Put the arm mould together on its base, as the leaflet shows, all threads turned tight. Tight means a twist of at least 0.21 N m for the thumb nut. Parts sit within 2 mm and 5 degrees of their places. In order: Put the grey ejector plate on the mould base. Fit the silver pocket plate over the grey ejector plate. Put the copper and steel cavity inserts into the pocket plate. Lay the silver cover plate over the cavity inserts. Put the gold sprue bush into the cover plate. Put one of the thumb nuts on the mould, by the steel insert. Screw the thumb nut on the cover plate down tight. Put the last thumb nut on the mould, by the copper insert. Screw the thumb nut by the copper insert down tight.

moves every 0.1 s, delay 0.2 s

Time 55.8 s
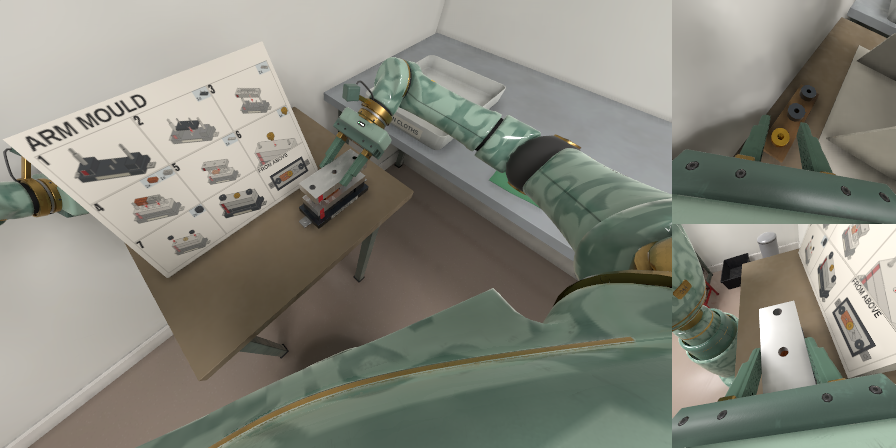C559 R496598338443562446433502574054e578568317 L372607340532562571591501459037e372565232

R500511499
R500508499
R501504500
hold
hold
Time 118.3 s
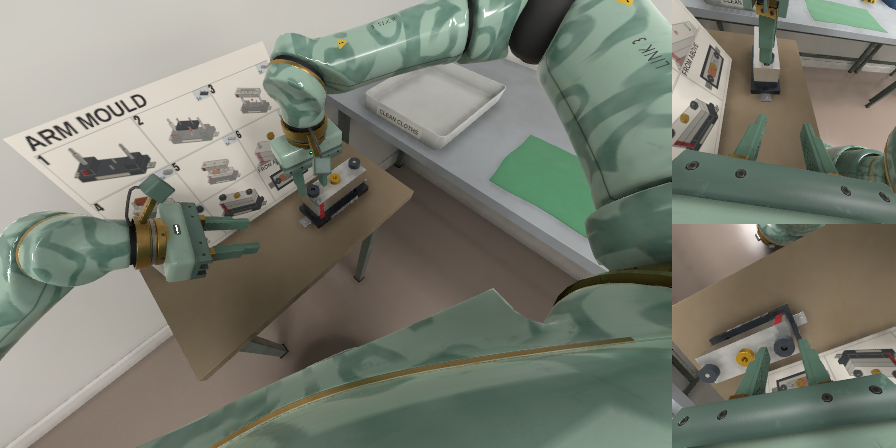C559 R485595330501600501415501448039e555523328 L457592299569561539550500413045e377577222

R500506500
hold
hold
hold
R501500499500500500461
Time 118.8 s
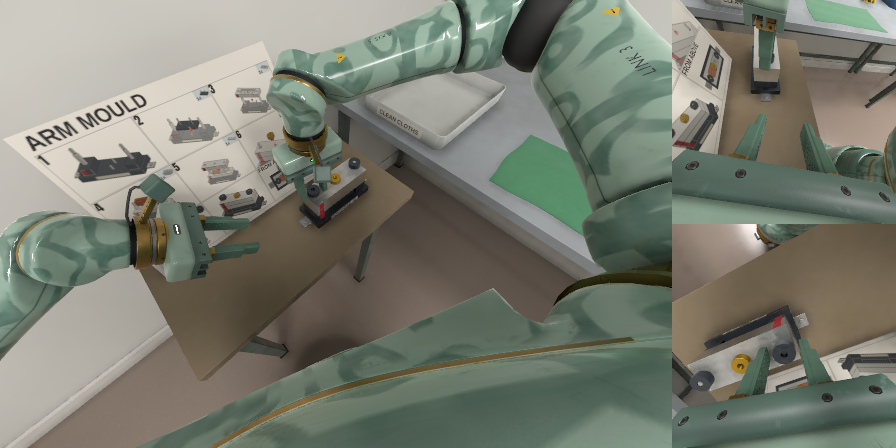C559 R485599330501600501415502448039e554525329 L457592299569561539550500413045e377577223

hold
hold
hold
R501500500500512500500
R501500500500534500500
R501501499500551500500
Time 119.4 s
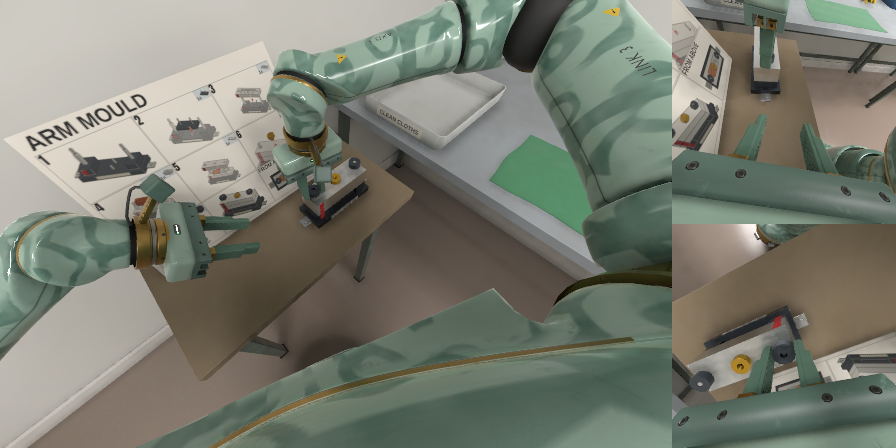C559 R485599330501600501415501448027e554525329 L457592299569561539550500413045e377577223

R501501499500556500500
R501501499500557500500
R501501499500557500500
R501501499500558500500
R501501499500557500500
